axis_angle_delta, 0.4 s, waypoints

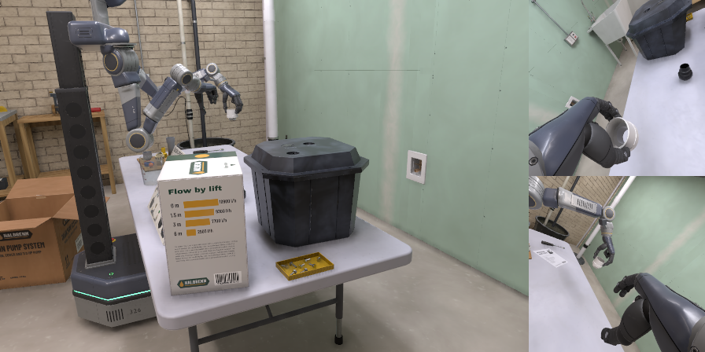R 420 -141 935, 30 29 -91, 66 63 42, 67, tips 15 6 125, 24 88 125, 7 87 125, -10 40 66, -21 39 59. L 609 150 871, -1 0 -100, -67 75 1, 49, tips 15 -14 124, 24 -78 125, 6 -79 125, -10 -43 56, -22 -42 51. Base. Camera 38 -1832 1107, 33 90 -28, 93 -36 -4

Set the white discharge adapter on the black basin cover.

right position: 0.0 0.0 0.0; gripper: 6.7; thumb: 0.1 -0.1 -0.1; index: 0.0 0.0 0.1; middle: -0.1 0.0 0.0; ring: 0.0 0.0 0.0; little: 0.0 0.0 0.0
left position: 2.5 -4.7 1.6; rotation: -0.04 -0.05 -1.00 8.3; gripper: 3.4; thumb: 0.2 -2.2 -0.3; index: -0.1 1.2 -0.2; middle: 0.0 1.0 -0.2; ring: 0.0 0.0 0.0; little: 0.1 0.1 0.0
